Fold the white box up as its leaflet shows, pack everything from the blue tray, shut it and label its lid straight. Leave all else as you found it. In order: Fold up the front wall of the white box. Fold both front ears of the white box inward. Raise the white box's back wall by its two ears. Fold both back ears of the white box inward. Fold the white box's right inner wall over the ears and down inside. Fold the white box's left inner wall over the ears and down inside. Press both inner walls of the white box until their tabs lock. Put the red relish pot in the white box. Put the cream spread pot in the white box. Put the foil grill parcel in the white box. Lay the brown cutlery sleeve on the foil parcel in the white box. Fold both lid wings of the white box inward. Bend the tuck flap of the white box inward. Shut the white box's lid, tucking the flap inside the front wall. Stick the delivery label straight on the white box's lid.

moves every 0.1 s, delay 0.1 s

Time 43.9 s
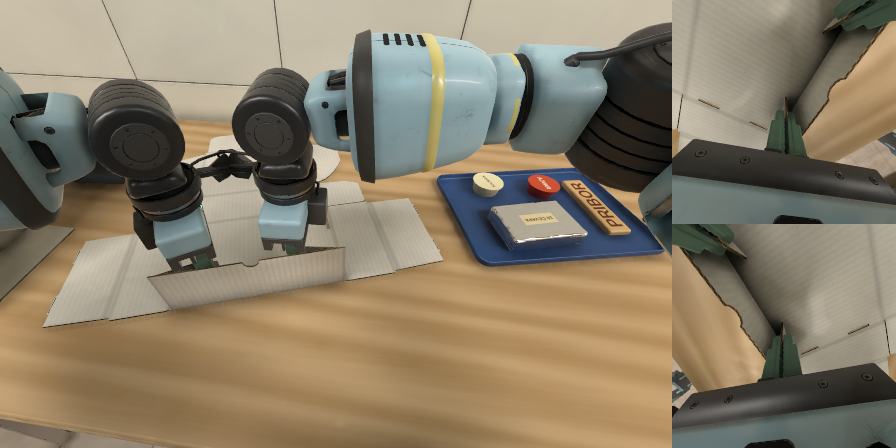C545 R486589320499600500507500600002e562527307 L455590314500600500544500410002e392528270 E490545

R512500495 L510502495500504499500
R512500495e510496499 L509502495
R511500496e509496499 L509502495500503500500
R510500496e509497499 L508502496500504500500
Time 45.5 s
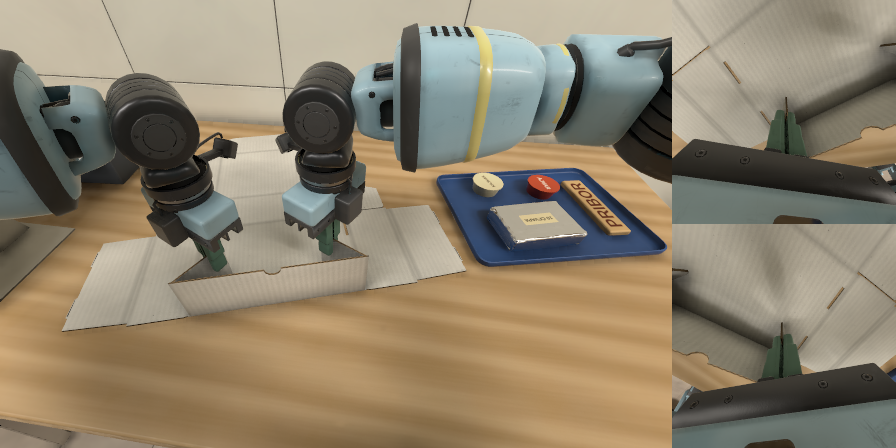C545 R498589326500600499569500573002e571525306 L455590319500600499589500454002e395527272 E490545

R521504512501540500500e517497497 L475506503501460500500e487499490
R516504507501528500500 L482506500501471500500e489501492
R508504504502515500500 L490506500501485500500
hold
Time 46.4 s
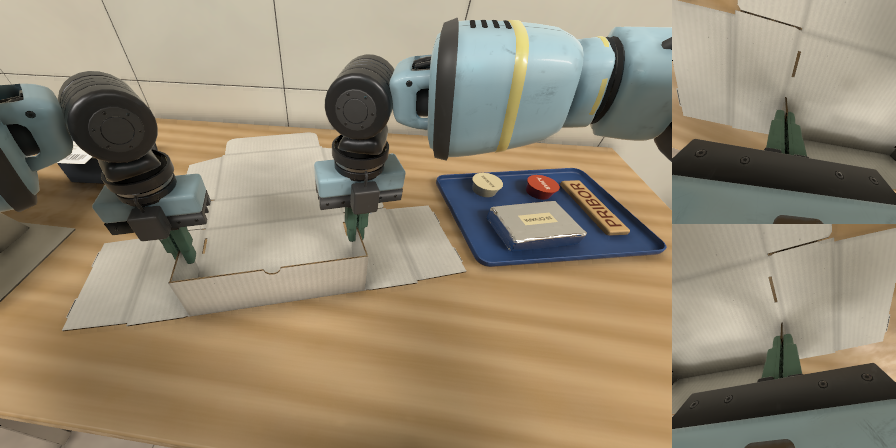C545 R507590331500600498599500517006e578523305 L444590321500600499598500517002e390526268 E490545

R510465513502502500500 L486466509502498500500
R517468526501501500500 L475468518501499500500
R523482540500499500500 L465481529500501500500e501495499
R527500552500498500500 L457499540500502500500e506503506
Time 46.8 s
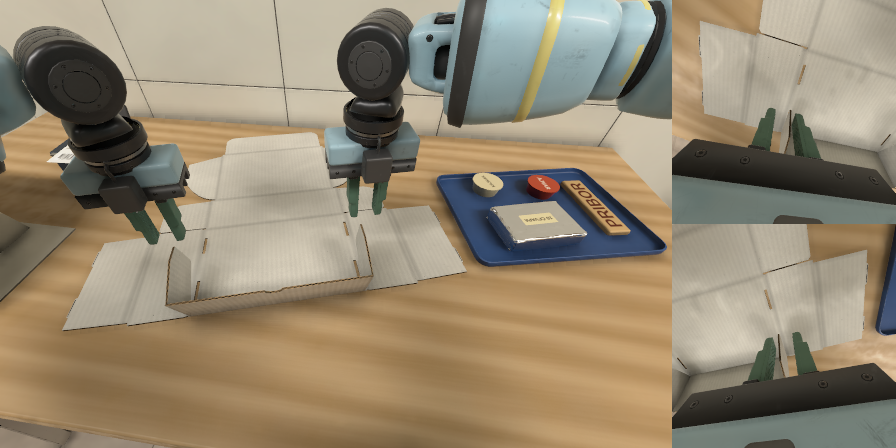C545 R512579338500600500599500515025e580520304 L437580325500600500598500520025e388523266 E490545

R527511557500498500500 L455511545500502501500
R524517553e484517507 L459518542
R520519547e479515506 L465519538
R516516538 L472517531
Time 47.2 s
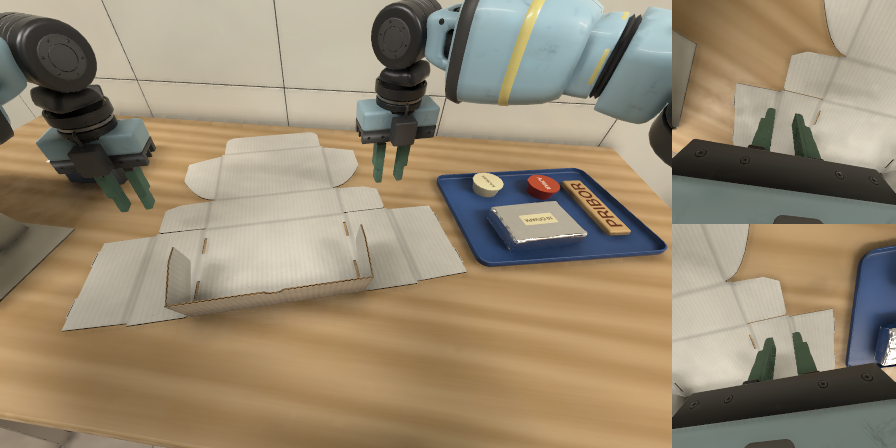C545 R523581360499600499599501517025e577525305 L419582342500600499598500517025e393527270 E490545

R508509521 L485510517
hold
hold
hold
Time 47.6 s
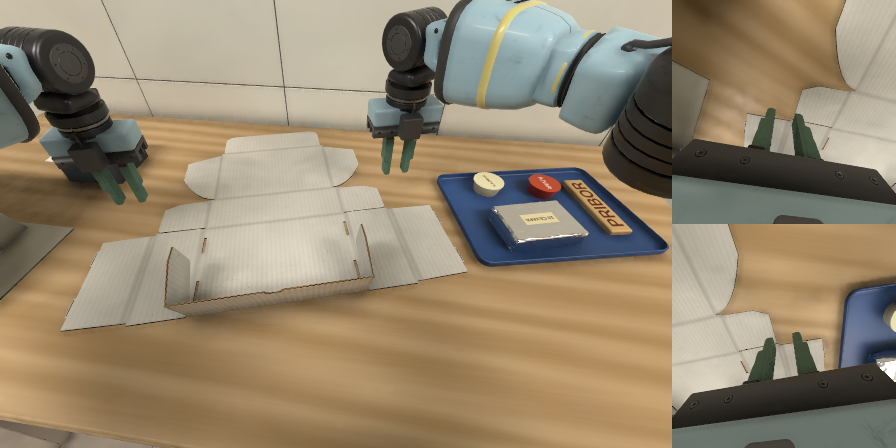C545 R527585370500600500599501517025e571529307 L412587350500600499599500517025e399531275 E490545

R500512500500500500475 L502511501500500500475
R499523500 L503522501500501500500
R498528499500501499500 L504528500
R498525499 L503525500
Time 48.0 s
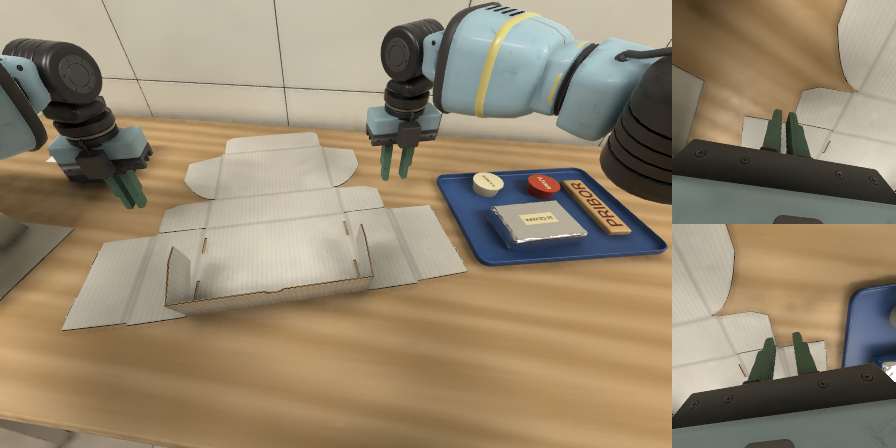C545 R527590370500600500599500517025e571531307 L413591351500600500599500517001e399533275 E490545

R499520499 L502520500e501507501
R500515500 L501515500
R500511500 L500511500
R500509500 L500510500
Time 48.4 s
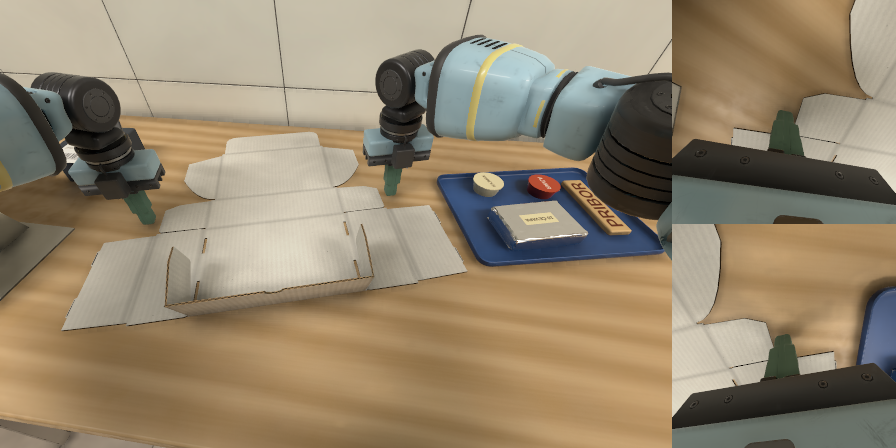C545 R527599370501600500599499516000e571536308 L414600351500600500599500516000e399537276 E490545

hold
hold
hold
hold
R497500500 L503502501
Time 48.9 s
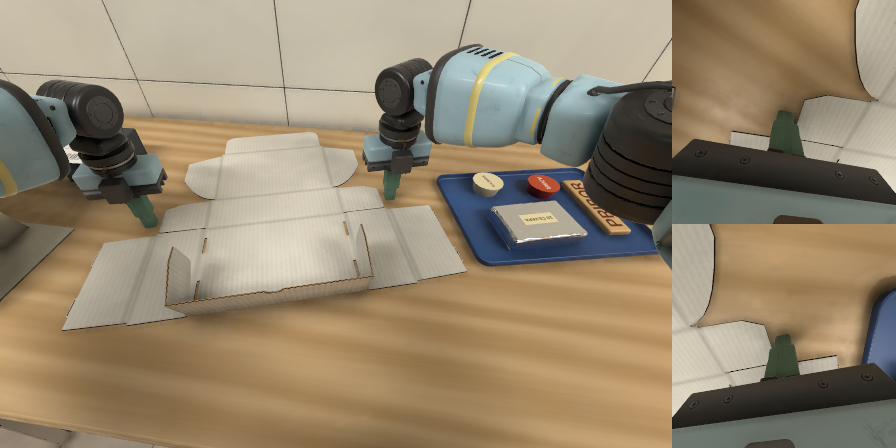C545 R527601370500600500599500516000e571537308 L413602351500600500599500516000e399538276 E490545

R494499500 L506500501
R492499499 L508500502
R494499499 L507500501
hold
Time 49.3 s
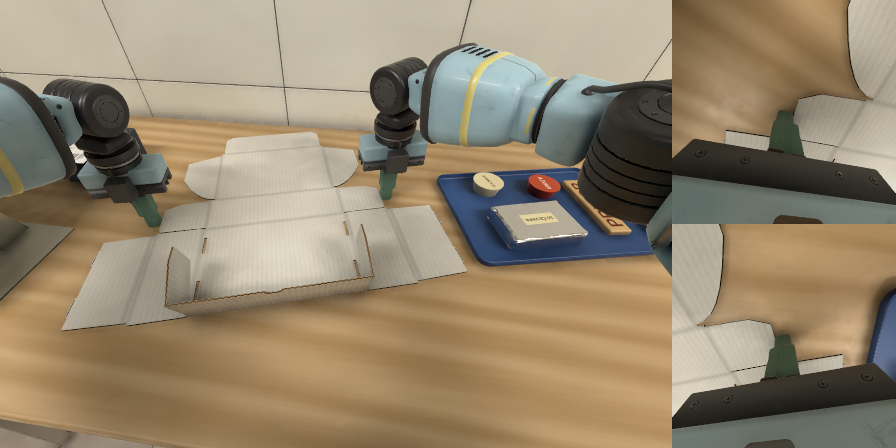C545 R524601369500600500599500516000e570537308 L416601351500600500599500516000e400538276 E490545

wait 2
R498500500
L502499501
R497496499 L502495501
R497491499 L503490500
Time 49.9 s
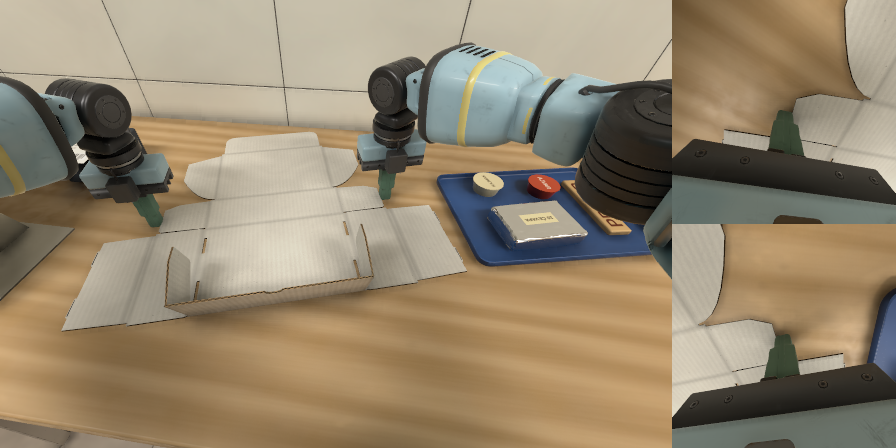C545 R524601369501600500599499516000e569537308 L416601351499600500599501517000e400538276 E490545

R496485499 L504485500
R494483499e496488499 L506483501
R491480498 L509481501
R488479498 L512479502
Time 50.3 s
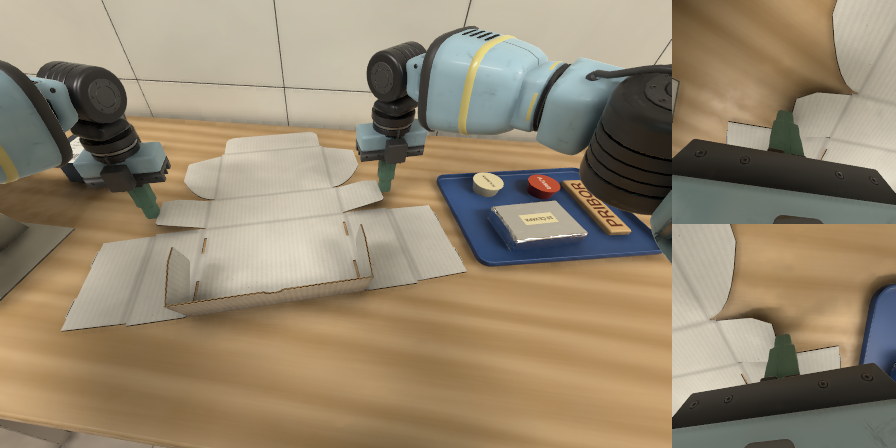C545 R523595369501600500599499516000e569534308 L417595351499600500599501517000e400535276 E490545

R484480497 L515480503
R484483498500500502500 L515483503501501498500
R496489500499500507500 L504488501501501493500
R509494502498499511500 L491494498502500489500e484499492
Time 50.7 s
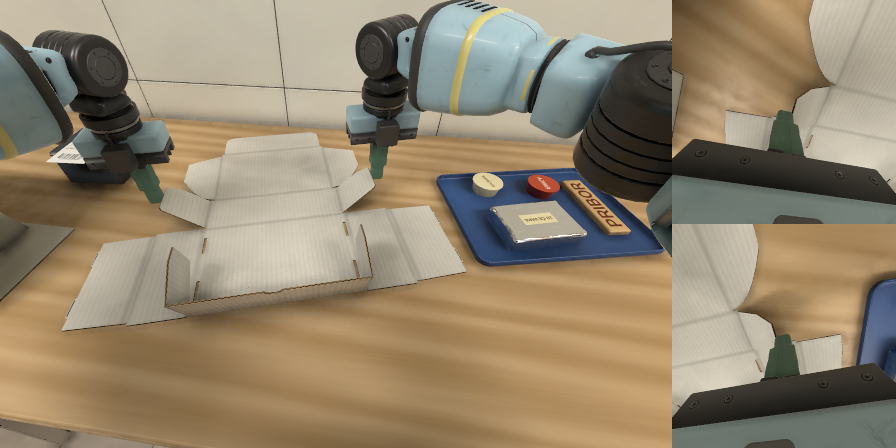C545 R518587368500600500599500516000e565530307 L422587352501600500599499516000e403532277 E490545

R512498502499500509500 L488497498
L495498499501500497500
R501502500
hold
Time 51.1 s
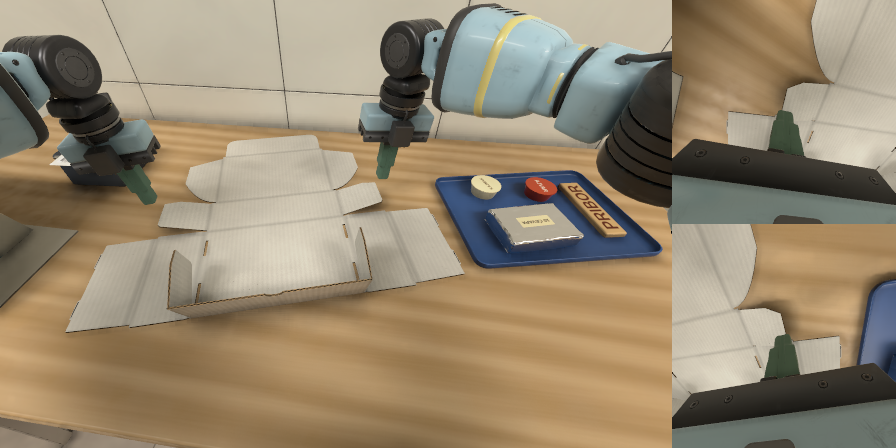C545 R521588369489599499598511516000e572531307 L418588352510599502598490516000e398533275 E490545

hold
hold
R495506499505499512540 L505505501509501490540
R490512498510498524540 L508511502517502480540
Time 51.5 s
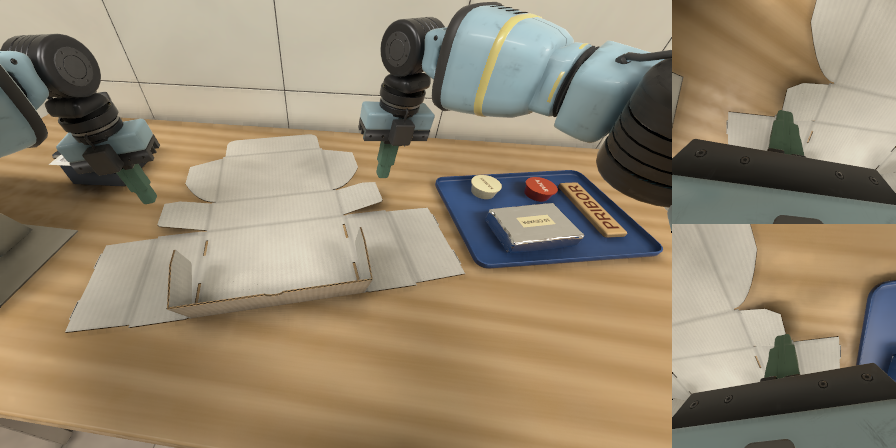C545 R521587369488599500598512516000e572531307 L419588352512599503598488516000e398533275 E490545

R494516498507498527540 L504516500515501477540
R498518499501497523530 L501517499508502479535
R499518500498498516500 L501517500504502484500
R495514500498499510500 L505513502502501490500
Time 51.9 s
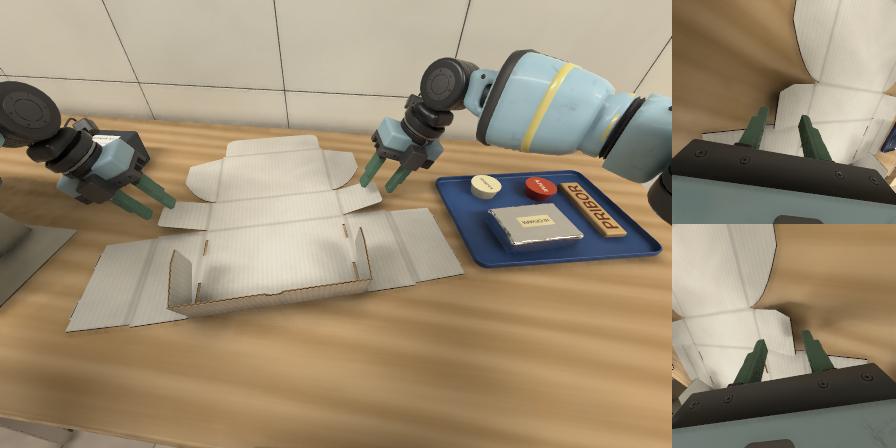C545 R519595369454589505587544521051e589541305 L421595352542589519589456509049e385543266 E490545

R488507498 L511507502
R484501497e491499503 L517501502
R484491497e491492503 L517491502
R486483497e492490503 L513483502
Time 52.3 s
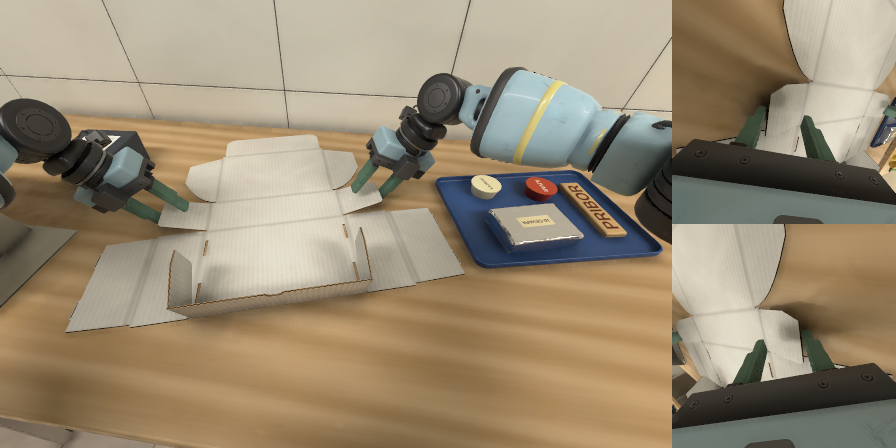C545 R514597368449586504585549521051e589545305 L426597353547586520587451508049e385547266 E490545

R483479496e493489501 L516479502500501499500
R480478497500500501500e489489503 L520479503e508487508
R474481496e485490503 L526481504
R470485495 L531485505
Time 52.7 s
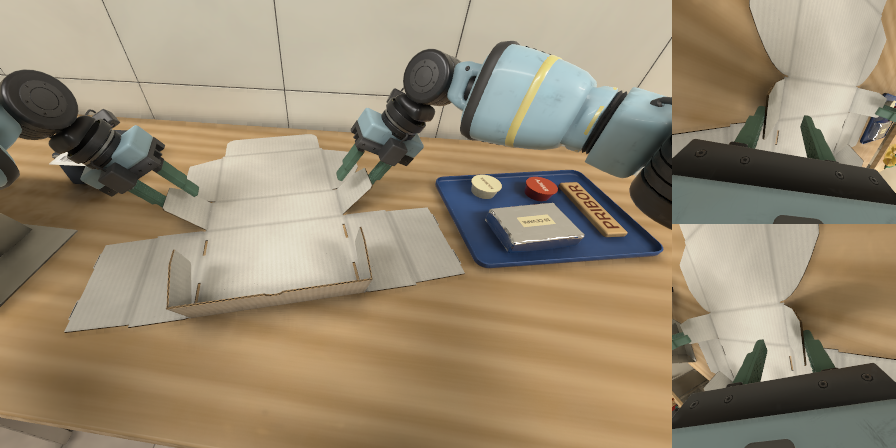C545 R506588367449586504584550521051e585540306 L433588354547586520587450507049e387543268 E490545

R467494494 L533494505
R465501494 L534501506
R467510495 L532509506
R471516496500500499500 L529516505500499501500
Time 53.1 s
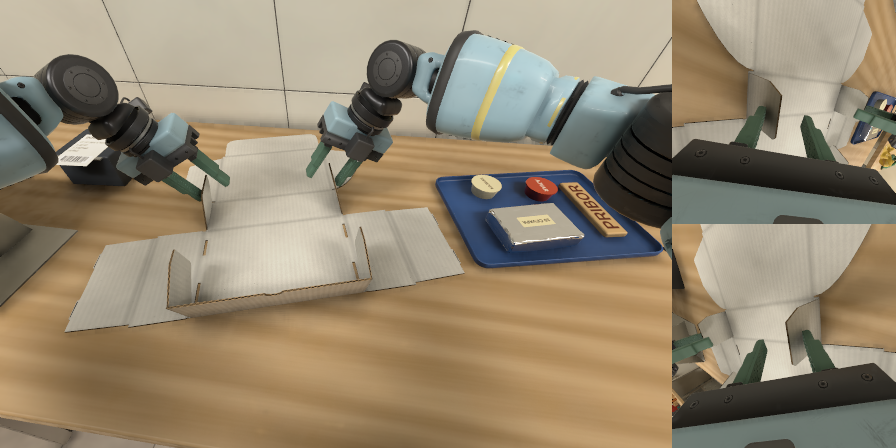C545 R492586364449586504584549521051e576538308 L448586356547586520587451507049e394540273 E490545

R478519497501501495500 L523520504499499505500
R483521497502501492500e476499501 L517522503499499508500
R489518498502501491500e478496500 L510518502499499509500
R494514499502501493500 L506514501499499507500
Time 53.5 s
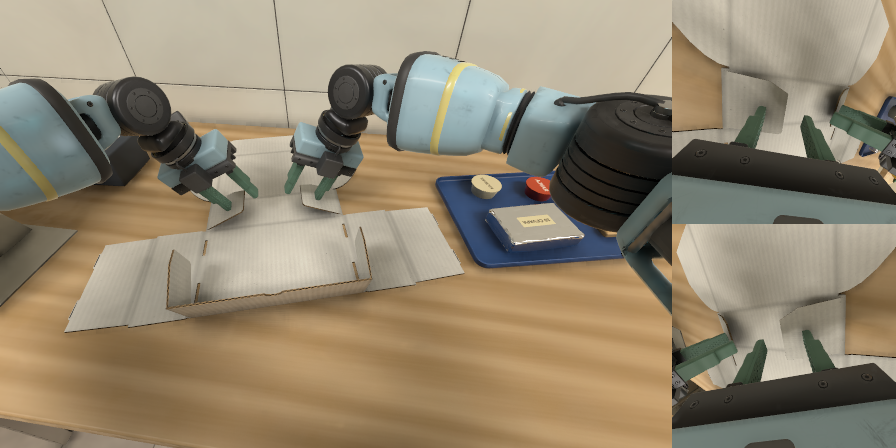C545 R483594363456590505588542521051e565540308 L456595358540590519590458509049e401542277 E490545

R497508500501501496500 L503508501499499504500
hold
L500501500
R500501500
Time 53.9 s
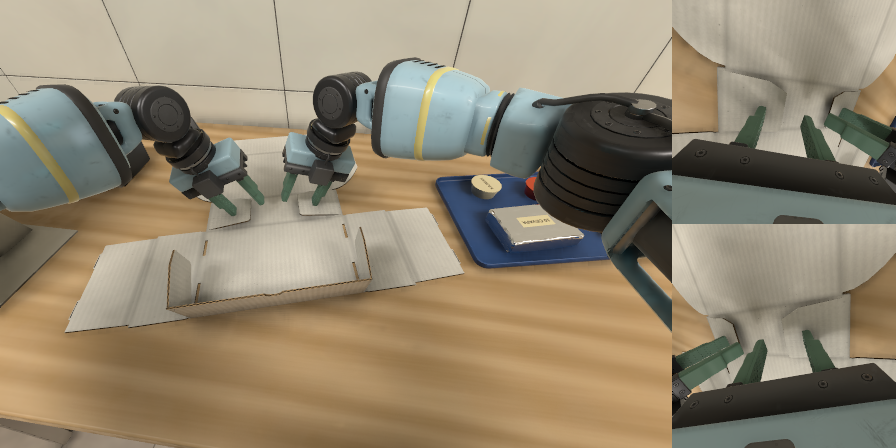C545 R482597363461592507591537520050e561540308 L458598358535592519592463510049e405542279 E490545

L500501500
hold
L500501500
R500501500
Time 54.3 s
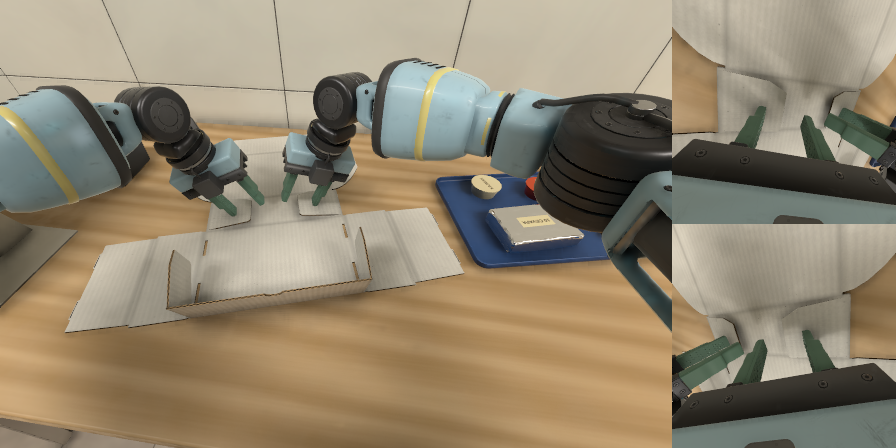C545 R482597363461592507591537520050e561540308 L458598358535592519592463510049e404542279 E490545

L500501500
R500502500
hold
R501500500 L499499500
R506488501 L493488499e495490497
R514475503500500499500 L486475498500500501500
R524472504502501491500 L477473496499499509500
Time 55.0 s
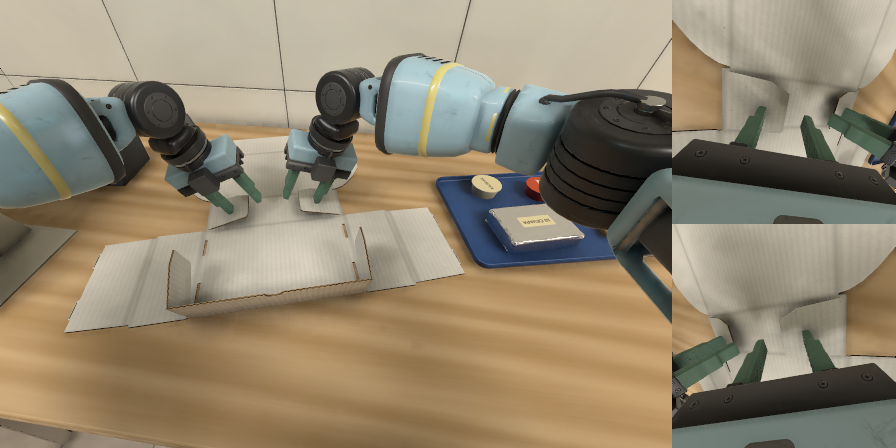C545 R484594363461592507591537520050e562539308 L456594358535592519592463510049e404541278 E490545

R529481506503503483500 L471482493497497518500
R527493512505503482500 L468493483498496522500
R523503518506503484500 L470501471501496522500e482477486
R522507521507503486500e485495499 L487506465504497517500e479480483
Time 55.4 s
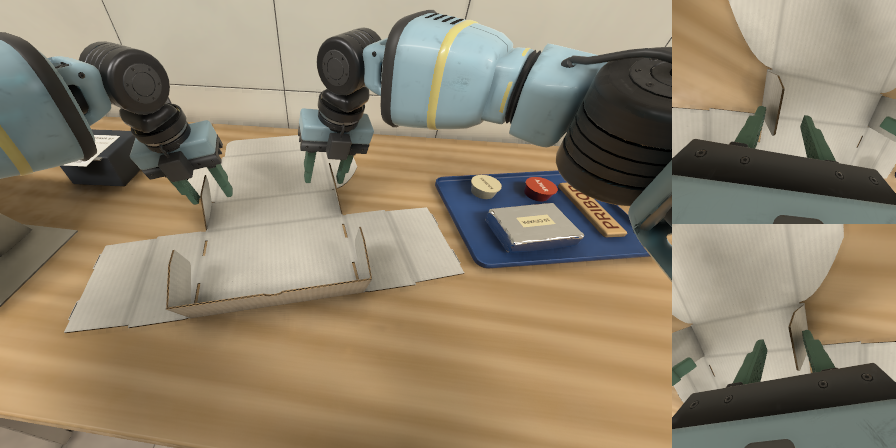C545 R495588367482597513597516519051e562531308 L443588352509598518598488515049e401532277 E490545

R520506519506502488500 L509506465506499510500e486486488
R513503513504501493500 L531507472506500505500e500492498
R504502504502501497500 L544510478505500502500e513495507
R501500501 L550515481504500500500e522499513
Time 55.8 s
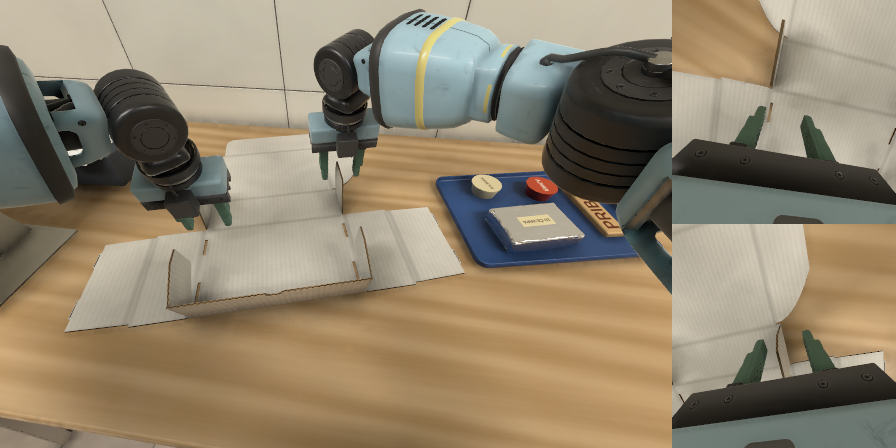C545 R502590373496598520599500517051e557530307 L449591339495596527599500516049e396525272 E490545

L545519481503500500500
L527514488
L509504496
hold
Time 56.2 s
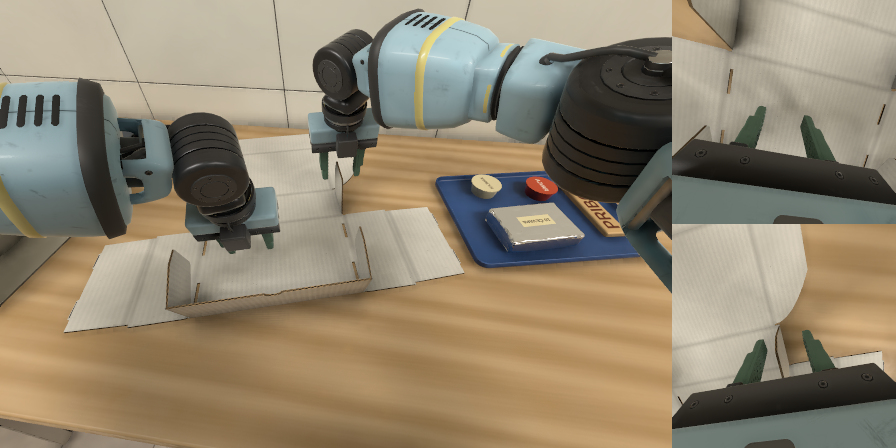C545 R502590373497598521599500516051e557530307 L464597333495595531599500516049e404525277 E490545

L500500500
hold
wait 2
L500500501
hold
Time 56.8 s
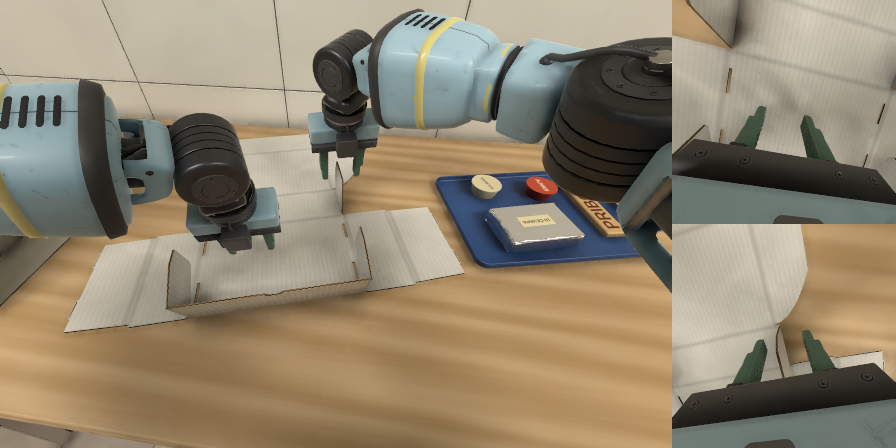C545 R502590373497598521599500516051e557530307 L465597333495595530599500516049e404526277 E490545

hold
hold
R498500500500500500460 L500506500500500500540
R497500499500500500460 L500511501500500500540
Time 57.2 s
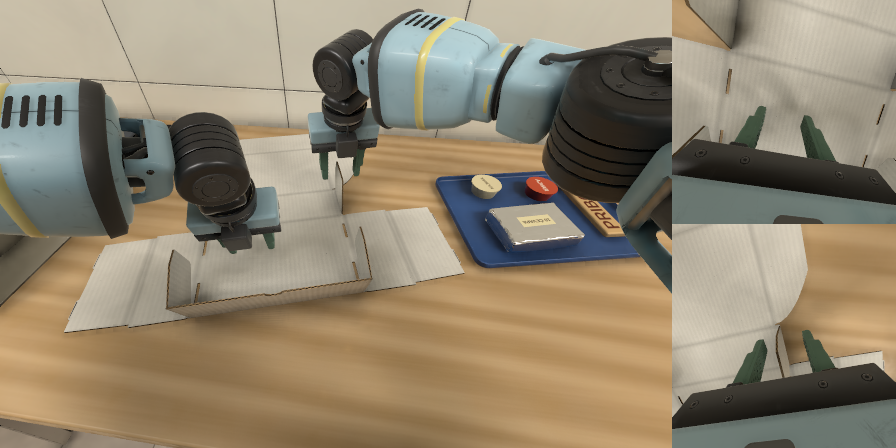C545 R502590373497598521599500516049e557530307 L465597333495595530599500516049e404526277 E490545

R497500499500500500460 L500512501500500500540
R499500500500500500472 L500510500500500500530
R499500500 L500508500
L500507500
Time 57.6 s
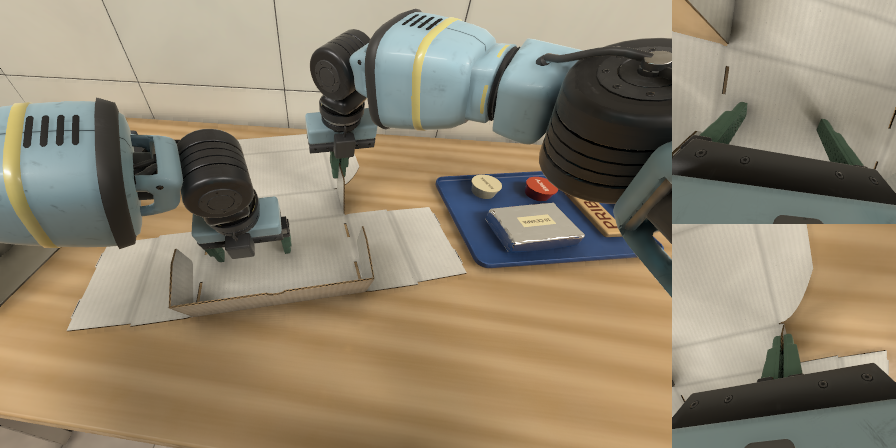C545 R501590373497598521599500516002e556530307 L465602333495595530599500516099e404528278 E490545

L500508500
R498500500 L500510500
hold
hold
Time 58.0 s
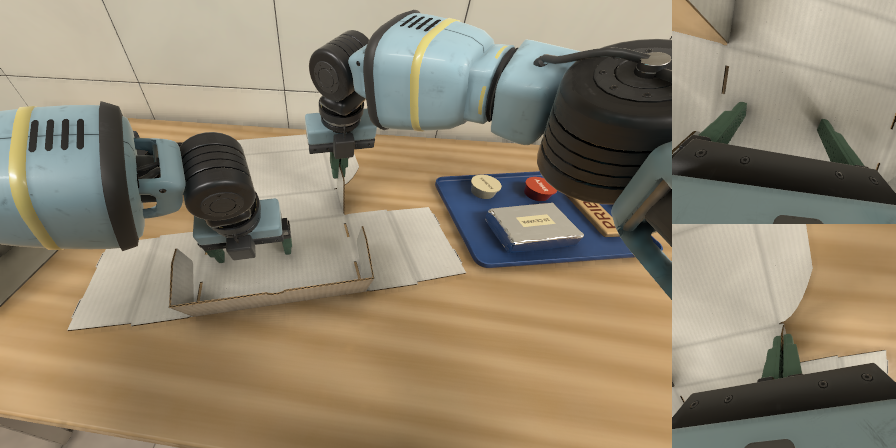C545 R501590374497598521599499516002e556530307 L464602334494595531599501516099e404529278 E490545

R499498497500500501507
R499495494501499501500
R500492489501499501500
R501489485502500501507
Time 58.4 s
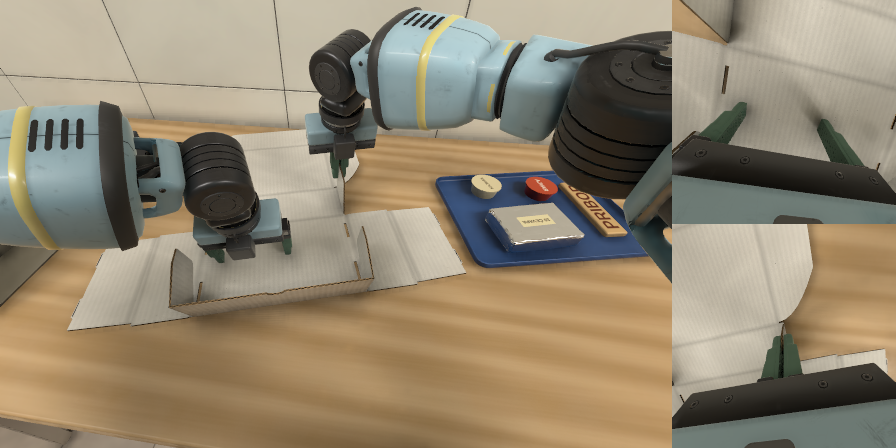C545 R501589372497597524599499516003e558529307 L464602334494595531599501516099e404529278 E490545

R502488480503500502507
R502488476504499502500
R502491471505499502500
R502495468505499502500e525482493
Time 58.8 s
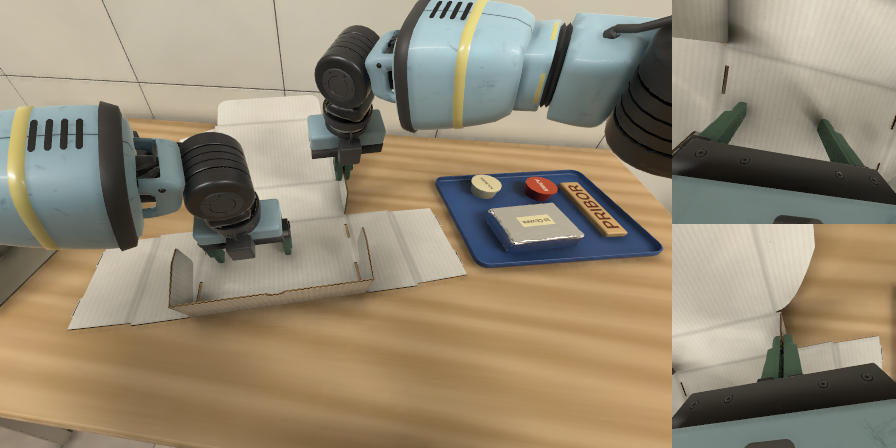C545 R503585364496595531599499516003e567523306 L465602334495595530599500516099e404529278 E490545

R502501468505499502500
R502506468505499502500
R502511470504498502500
R502515473504498501500
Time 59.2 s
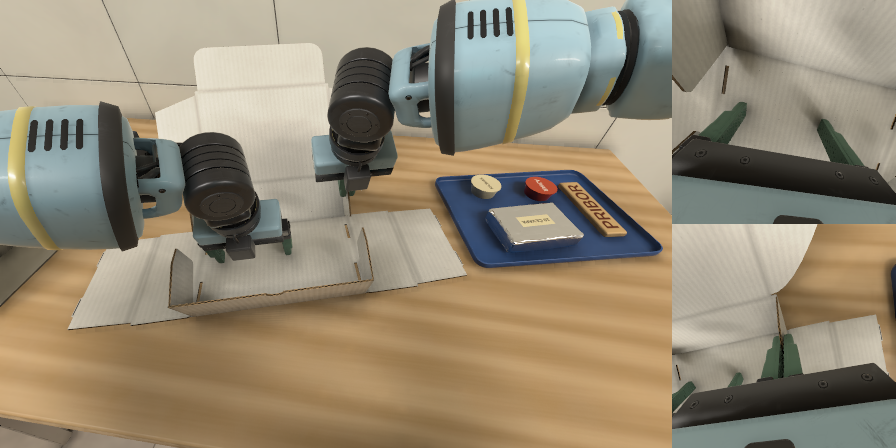C545 R505585352494591541599500515003e577517304 L465602334495595531599501515099e404529278 E490545

R501518477503498501500
R500519482503499501500
R499518490501499501507e500503501
R498516497500498501500
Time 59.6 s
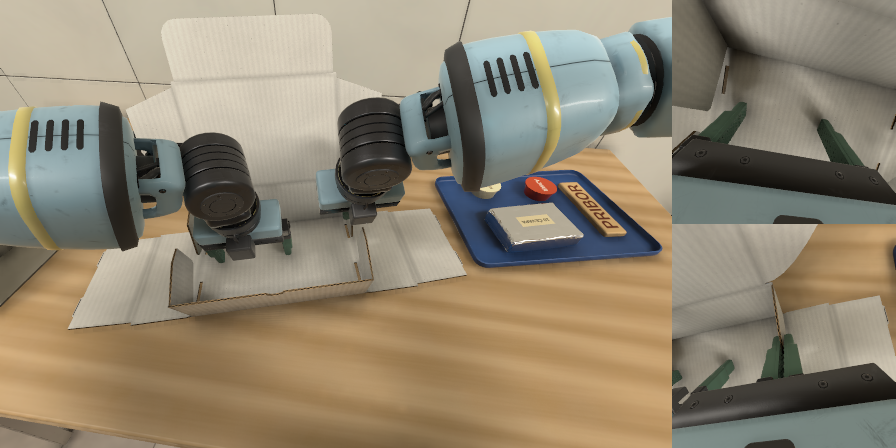C545 R506590344493587548599499515003e580517303 L465602334495595531599501515099e404529278 E490545

R498515502500498501500
R499516503501499500500
hold
hold
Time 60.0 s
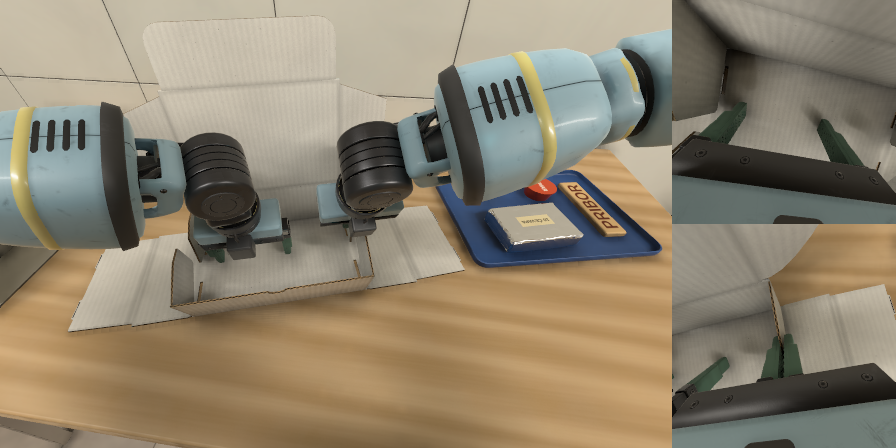C545 R505594343492586550599500515003e580518304 L464602334494595531599500517099e404529278 E490545

R499507503499499500500
hold
L500506499500501499460
L498487496503500500460
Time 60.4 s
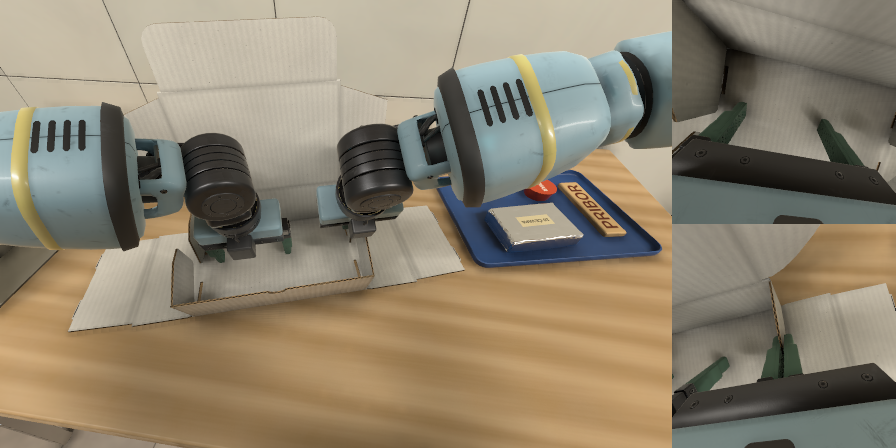C545 R505594343492586550599500515003e580519304 L464602334494595531599500517099e404529278 E490545

L495464492506499501460
L488449489509499501461e482469482
L481453485510499501500e476472477
L469468484510500501500e468482472
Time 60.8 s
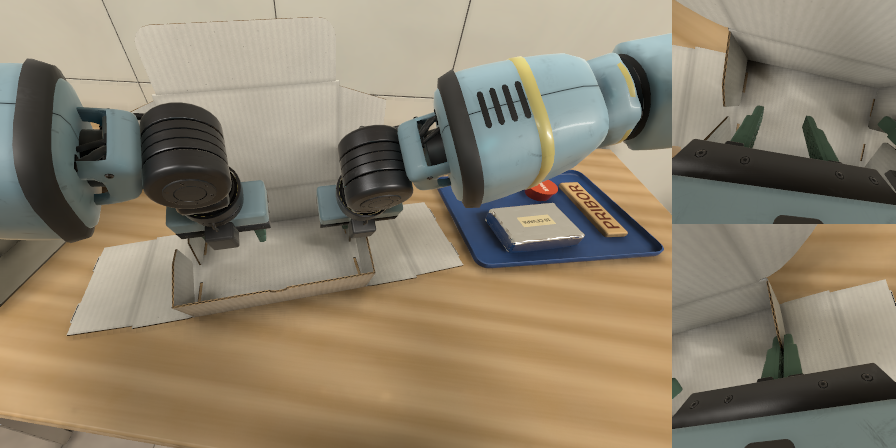C545 R505594344491586550599500516003e580519303 L461587330492591541598500518048e400521274 E490545

L461485484509500502500e464493470
L463506486509500502500
L471524489510500502500
L483533495509500502500
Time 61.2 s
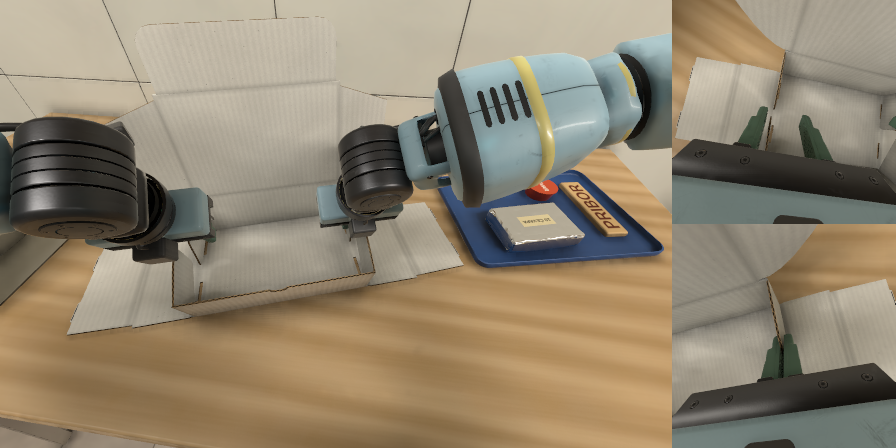C545 R505594343492586550599500516003e580519303 L446583323490584554598500518045e386518262 E490545

L493533500506500501500
L497525507503500501500e502512506
L497515514
L497508519
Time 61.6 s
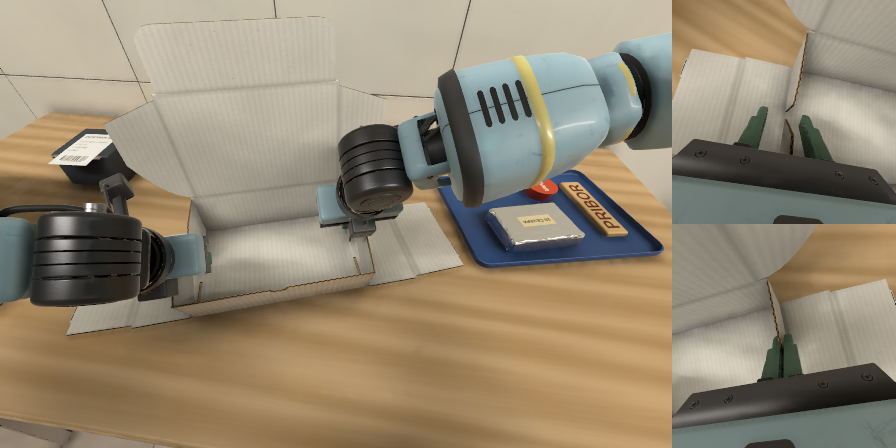C545 R505594343492586550599500516003e580519303 L443595325489579561598500518045e382526261 E490545

L496508518
L498506512
L498505506
L499504503
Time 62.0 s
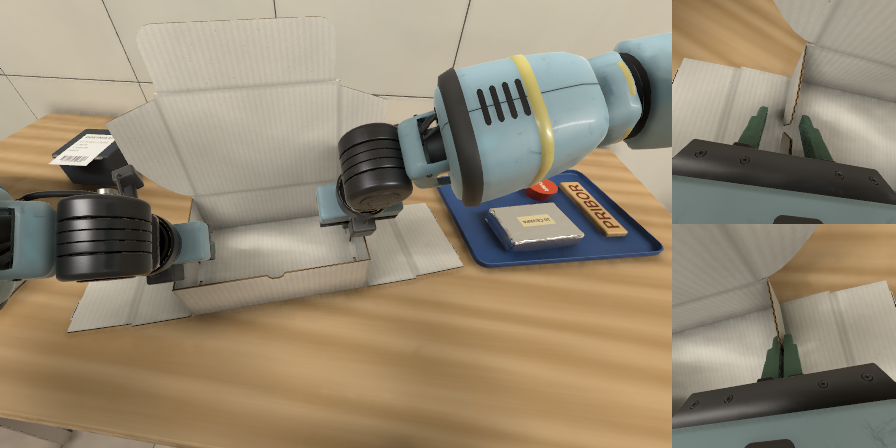C545 R505594344492586550599500516003e580519303 L442596330489579560598500517045e383527263 E490545

hold
L499504502501500500460
L500504502501500500460
L502504502500499500462
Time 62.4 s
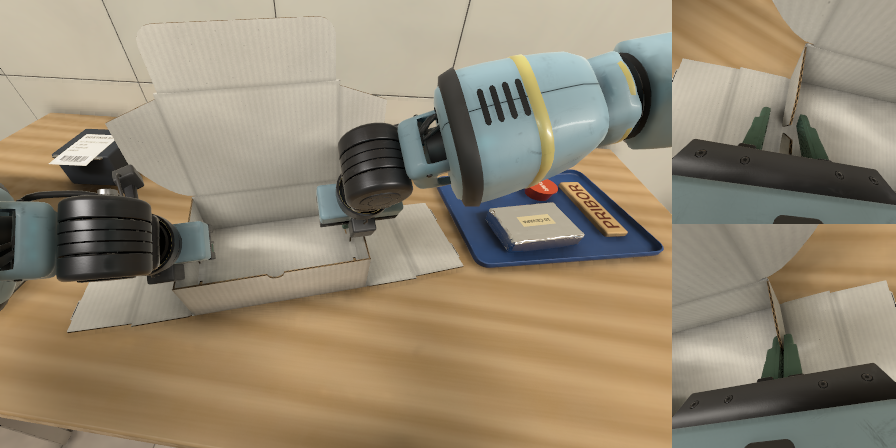C545 R505594344492586550599500516003e580519303 L442596331490579560598500517030e383527263 E490545

L502505502
L501506502
hold
L499506501
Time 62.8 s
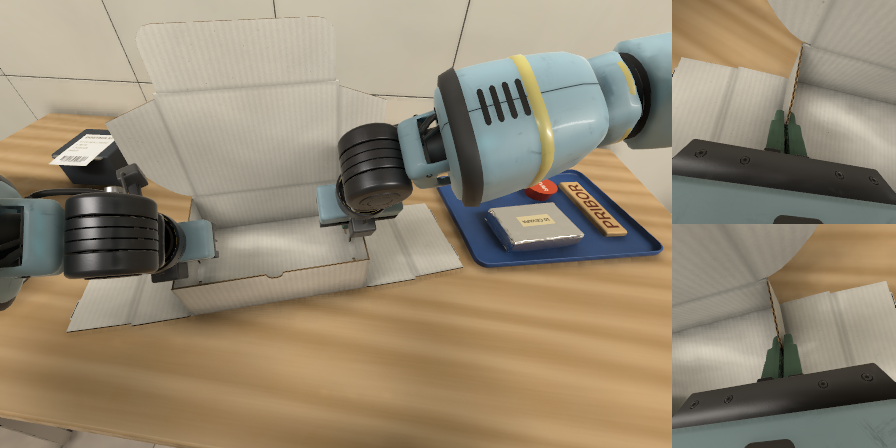C545 R505594343492586550599500516003e580519304 L443596331489579560598500518002e384527264 E490545

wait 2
R500501501500500500510
R500497500499500499500
R500486499496499499500
R501475497493499499500
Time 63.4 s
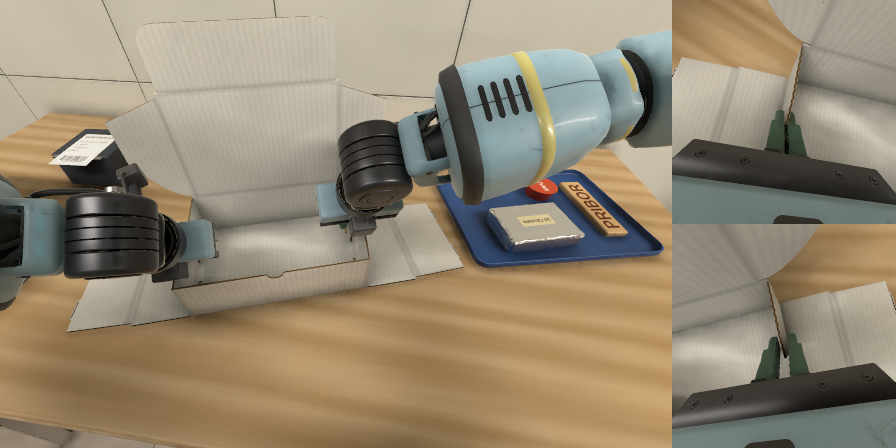C545 R505593343492587548599500516013e580519303 L443596331489579560598500519002e384527264 E490545

R507464496491499498500e509480491
R515459492490499499500e517480488
R533467479487497506500e546487480
R551483465484495513500e575505471
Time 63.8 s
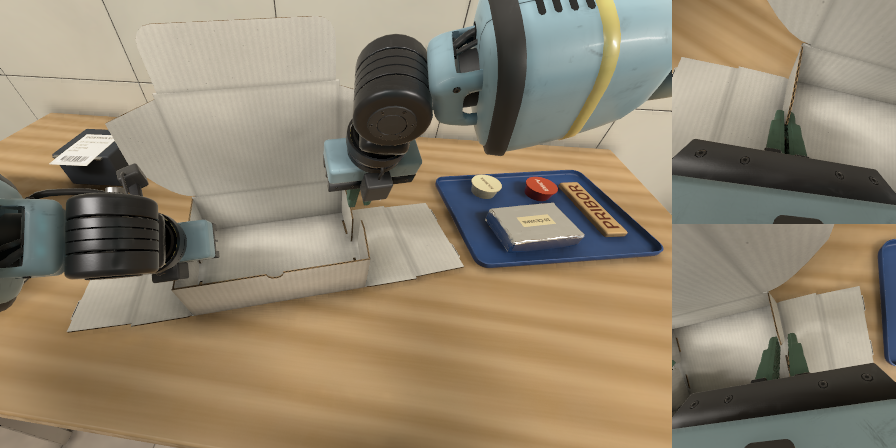C545 R510577340491593536598502519013e585512300 L443596331489579560598500519002e385527264 E490545

R558493475486493518500e585523464
R557500495491492522500e578538460
R556504508493492525500e567544457 L499506501501501499500
R557506511494493527500 L498506501501501496500
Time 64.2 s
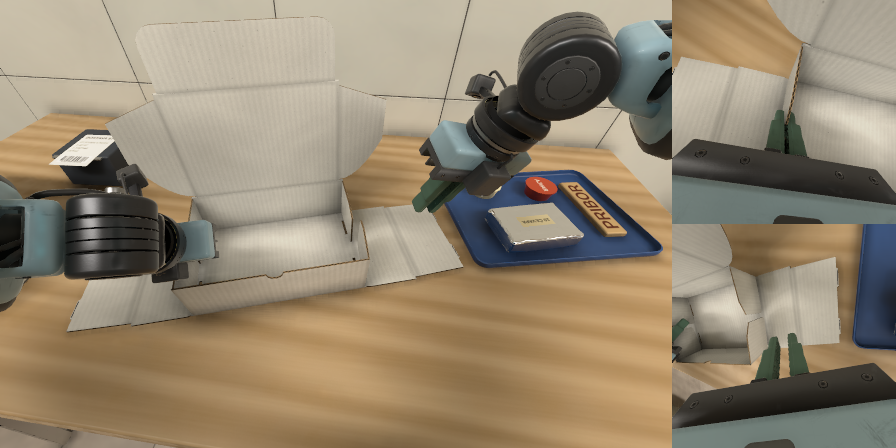C545 R534574332462591518591533526013e617519285 L443596331489579560598500518002e384527264 E490545

R554507511495493526500 L497506501502500492500
R543508509496494521500 L497506501503500487500
R526508507498496514500 L496506500504500484500e480512481
R508508503499498507500 L496506500504501483500e480512480
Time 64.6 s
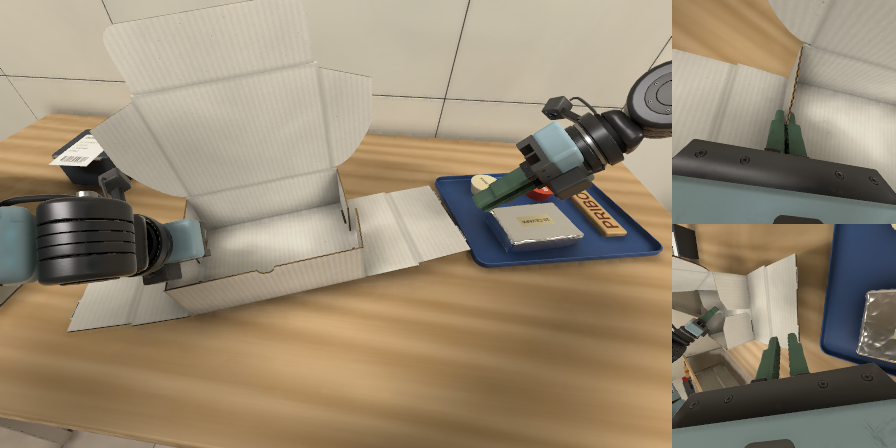C545 R554577336432573508571564530013e634536269 L442596331500578562597486518002e380530260 E490545

R492507500499499503500 L496506500503501486500e483514481
R480505497 L497506500503500489500
R476502496
R479499497 L500505501500500501500
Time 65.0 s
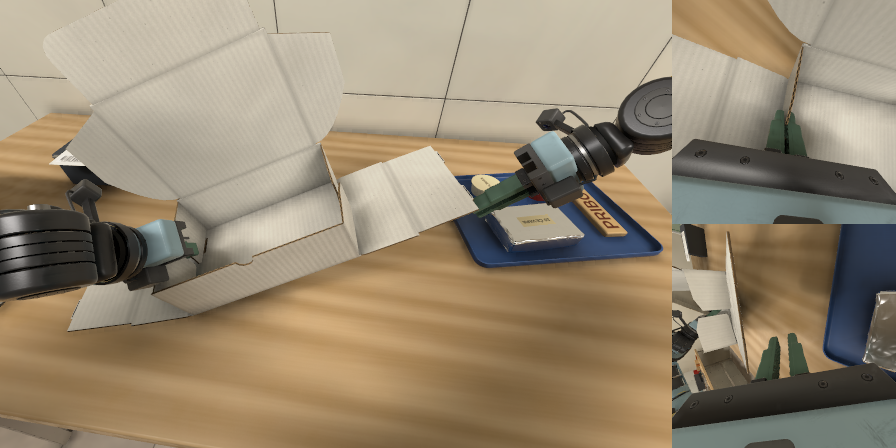C545 R550579335428569506567567530013e635538269 L440596330514575565593468517002e373534252 E490545

R486497498 L502505501499500507500
R493497499 L503505502498500512500
R495497500 L503505502498500514500
R492496500e497495502 L503505502498500514500
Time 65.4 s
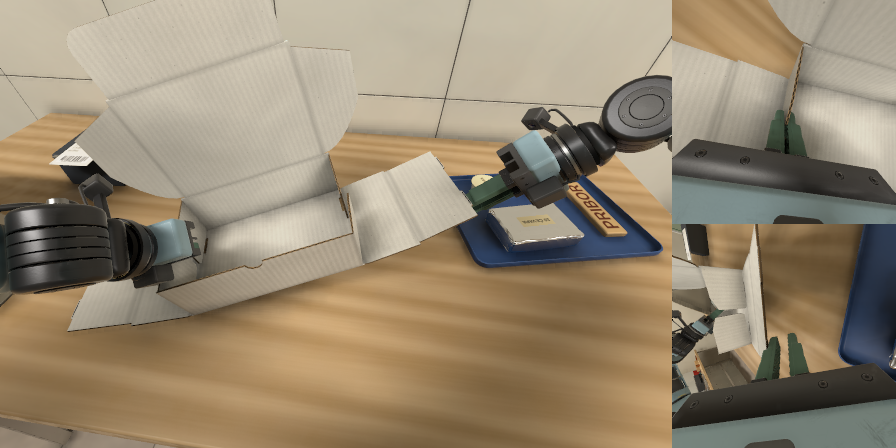C545 R545578334428570506568567530013e633537272 L441596331505577563596480518002e375532256 E490545

R486495498e496494505 L503506501498500513500
R480494497e493493508 L502506501498500512500
R481496497 L501506501499500510500
R489498498
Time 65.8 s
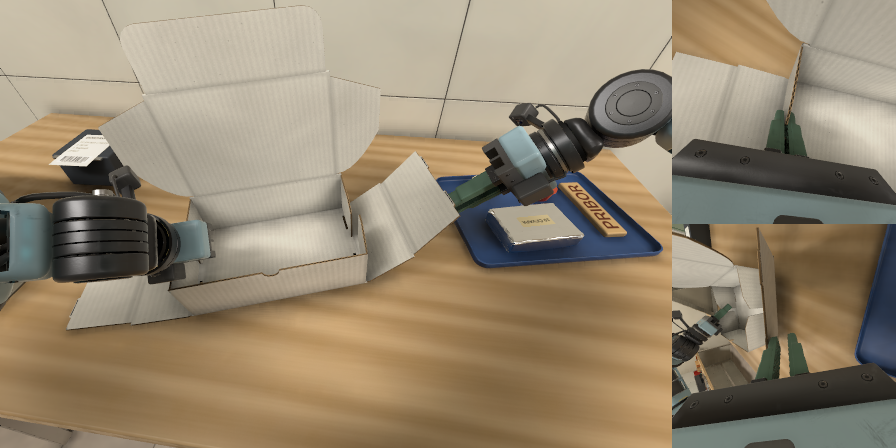C545 R539576333428570506568567530013e631535274 L442596331491579561598497518002e382528262 E490545

L499506501500500502500
hold
hold
R485506502500500500540
R470511502500499500540
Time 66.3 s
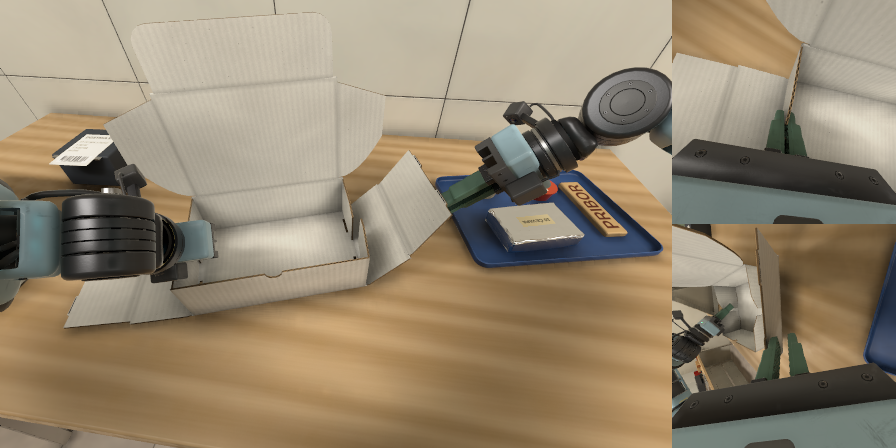C545 R537576333428570506568567530013e630534275 L443596331490579561598499518002e384528263 E490545

R460510498500499500540
R458506495500500500528e480492520
R458506493
R459508493
